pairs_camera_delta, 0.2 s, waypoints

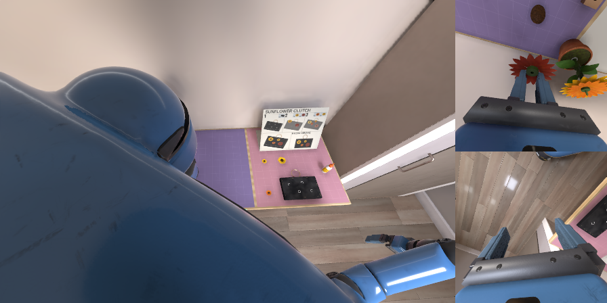R 618 392 603, 0 50 87, -71 -61 35, 94. L -307 -183 912, -6 10 99, -99 13 -7, 23. Base. Head 45 60. Camera 954, 0 -50 -87

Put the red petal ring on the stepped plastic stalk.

R: position x=+0 y=+0 z=+0 | L: position x=-50 y=-17 z=-3 rotation rx=+0.0 ry=-2.7 rz=-3.6 grip=-23 | base forward=+0 left=+0 turn_left=+0.0
